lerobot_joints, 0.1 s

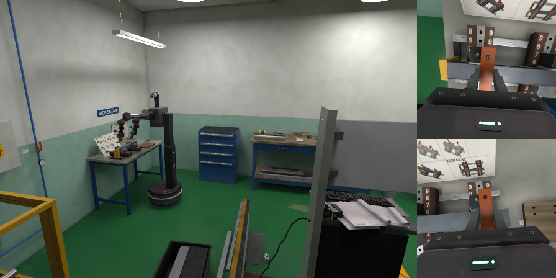R joints 85 2 -108 92 -72 -35 0, 482 58 206, 50 0 -87, 0 -100 0, 29. L joints 102 62 -122 105 -60 -7 -48, 485 316 213, 17 0 -99, 1 -100 0, 29. Torso joints 882. Base. Camera -1486 2988 1052, 25 -94 -25, -97 -25 0
{"right_j1.pos": 85.5, "right_j2.pos": 2.0, "right_j3.pos": -107.9, "right_j4.pos": 92.4, "right_j5.pos": -72.0, "right_j6.pos": -35.4, "right_j7.pos": 0.3, "right_grip.pos": 27, "left_j1.pos": 101.8, "left_j2.pos": 61.5, "left_j3.pos": -122.2, "left_j4.pos": 104.9, "left_j5.pos": -60.0, "left_j6.pos": -7.0, "left_j7.pos": -48.3, "left_grip.pos": 27, "t1.pos": 882.2, "forward.pos": 0.0, "left.pos": 0.0, "turn_left.pos": 0.0}

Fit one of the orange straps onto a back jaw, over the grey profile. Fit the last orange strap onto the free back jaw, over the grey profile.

{"right_j1.pos": 84.9, "right_j2.pos": 1.8, "right_j3.pos": -108.4, "right_j4.pos": 92.0, "right_j5.pos": -71.4, "right_j6.pos": -35.9, "right_j7.pos": 0.0, "right_grip.pos": 0, "left_j1.pos": 100.0, "left_j2.pos": 61.3, "left_j3.pos": -122.6, "left_j4.pos": 104.1, "left_j5.pos": -58.0, "left_j6.pos": -7.9, "left_j7.pos": -49.0, "left_grip.pos": 0, "t1.pos": 882.3, "forward.pos": 0.0, "left.pos": 0.0, "turn_left.pos": 0.0}
